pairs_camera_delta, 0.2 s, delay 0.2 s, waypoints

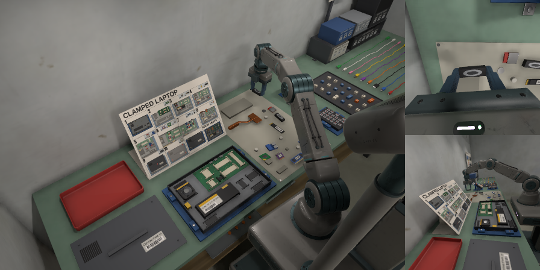R 284 -229 1463, 2 68 73, 68 53 -51, 55. Base. Camera 986, -2 -68 -73

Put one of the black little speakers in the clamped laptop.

position x=-36 y=+64 z=-70 rotation rx=-0.3 ry=-7.7 rz=-8.5 grip=-10 | base forward=+0 left=+0 turn_left=+0.1
